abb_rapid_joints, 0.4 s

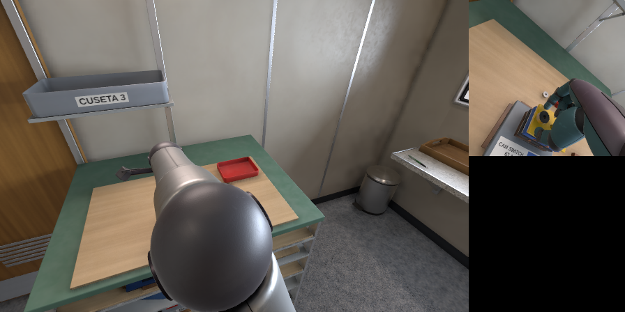R joints -50 22 -43 94 11 34 7, 587 137 135, 0 0 -100, 100 0 0, 20, tips 15 22 124, 15 71 125, 6 43 74, -10 41 66, -21 39 60. Torso joints 600. Base. Camera 25 124 625, 79 -29 -55, -34 -94 0
MoveAbsJ [-49.9,21.6,-42.7,94.0,10.9,33.5,6.8], vmax, fine, tool0;
g_MoveTo 20.3;
Set_thumb [14.8,21.9,123.9];
Set_index [15.4,71.2,125.5];
Set_middle [6.3,43.3,74.0];
Set_ring [-10.0,40.7,66.4];
Set_little [-21.1,38.7,59.8];
Set_torso [599.5];
Set_base [0.0,0.0,0.0];

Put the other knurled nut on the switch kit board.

MoveAbsJ [-49.5,21.5,-42.4,94.1,11.4,33.3,6.5], vmax, fine, tool0;
g_MoveTo 4.5;
Set_thumb [14.8,31.0,124.5];
Set_index [15.8,60.4,125.7];
Set_middle [6.3,43.3,73.6];
Set_ring [-10.1,40.8,66.4];
Set_little [-20.8,38.6,59.8];
Set_base [0.1,0.0,0.0];
